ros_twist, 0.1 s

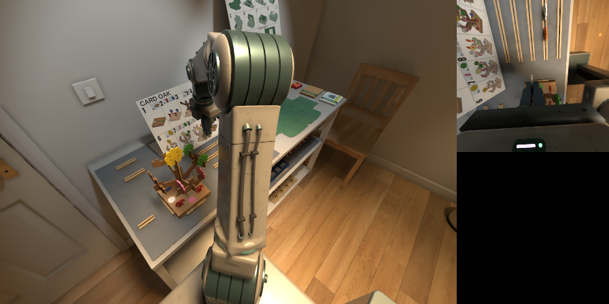R 450 -253 230, 0 -1 -100, -100 -1 0, 3. Base. Camera -18 93 684, 51 -50 -70, -70 -72 0

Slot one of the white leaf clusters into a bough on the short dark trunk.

twist: {linear: {x: 0.010, y: 0.212, z: 0.090}, angular: {x: 0.00, y: 0.00, z: 0.00}}
gripper: {position: 0.000}
cmd_vel: {linear: {x: 0.000, y: 0.000}, angular: {z: 0.00}}
